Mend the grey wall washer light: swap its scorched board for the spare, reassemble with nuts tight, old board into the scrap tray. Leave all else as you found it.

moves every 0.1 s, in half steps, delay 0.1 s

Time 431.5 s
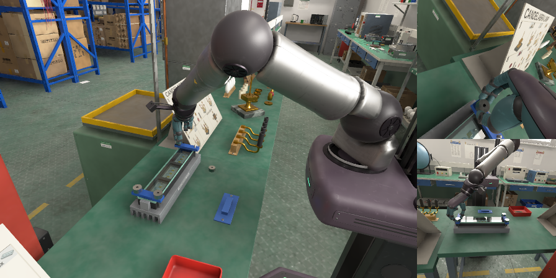C529 R477613451500600500483500598017t515529624i524561625m506562625r490543556l478542551e514513356

R503500501500564500500
R503500501500602500500
R502498499502622499500t501512497
R502498499502628499500t501514497i499493498m499493498
R503498501502628499500t502515496m499492497
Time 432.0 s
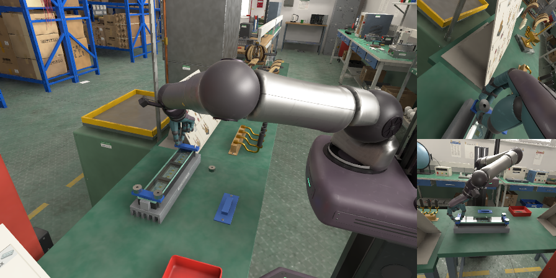C529 R477613451500600499521501598017t515529624i524561625m507562625r490543556l478542551e510533349

R503498501500626500500i498492497m499491496
R504500503499624498500t502515496
R503500501497624499500
R503498501498622501500
R503498501498622501500
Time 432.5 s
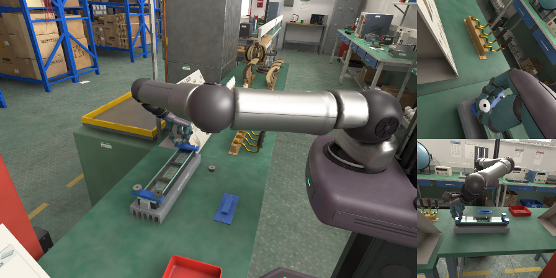C529 R477613451500600501594499533017t514530624i523561625m506562625r490543556l478542551e504545369

R503498501498622501500
R503498501498622501500e522484634
R503498501497624502500e530466620
R503498501497626504500
R503498501499632503500e530446575
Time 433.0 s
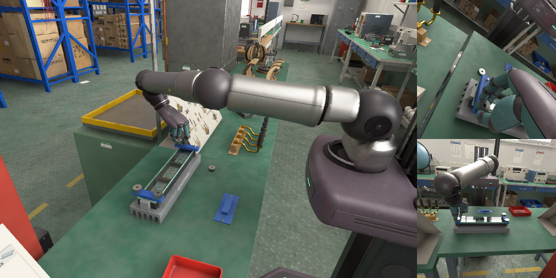C529 R477613451501600501584500446017t514530624i523561625m506562624r490543556l478542551e507543397

R503498501498634501500t502513496i499492498m500493497
R503498501498638501500t502515495m500492497
R501498502498638501500i499491497
R501498502500638500500
R503498501501636502500
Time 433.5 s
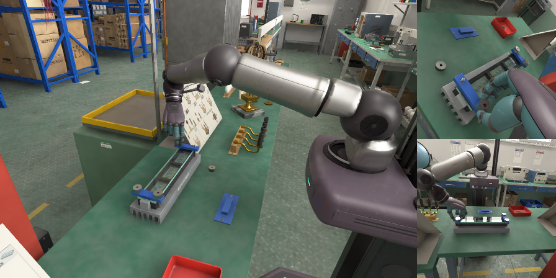C529 R477613451500600500502500400017t514530624i524561625m506562625r490543556l478542551e511531406

R503498501501634502500
R503498501501630502500
R503498501500626500500
R503498501500622500500
R503498501500622500500
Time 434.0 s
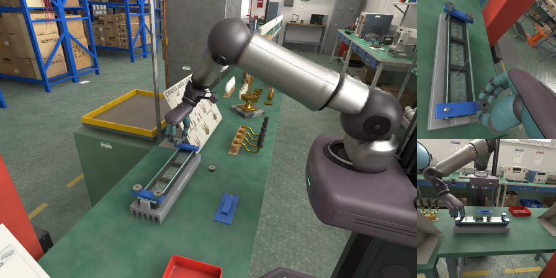C529 R477613451500600499418500443017t515530624i524561625m506562625r490543556l478542551e513517396

R503498501502622499500
R503498501502622499500
R504498503502622499500e507476398
R505498502503620501500
R505498502503608501500
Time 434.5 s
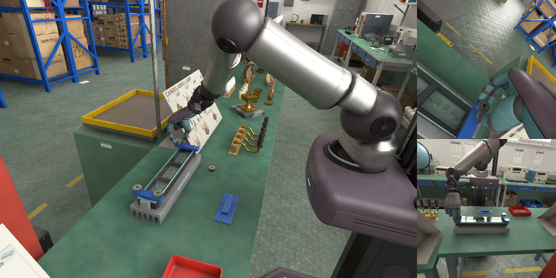C529 R477613451500600499404500530017t515529624i524561625m506561624r490543556l478542551e515508378

R504498500503574501500
Re505496477
hold
hold
R504498503
